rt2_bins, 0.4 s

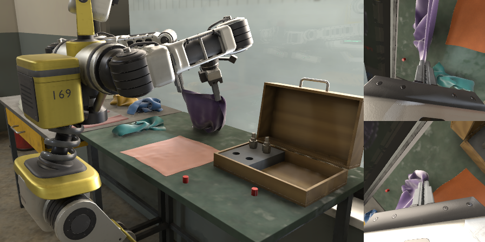R 536 9 933, 33 2 -94, -49 -85 -19, 3. L 506 192 940, 26 -3 -96, -96 1 -27, 2. Base. Camera -343 -896 1207, 59 76 -28, 78 -62 -1

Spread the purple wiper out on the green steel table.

0 121 127 161 133 114 118 253 129 134 161 128 110 129 253 128 128 128
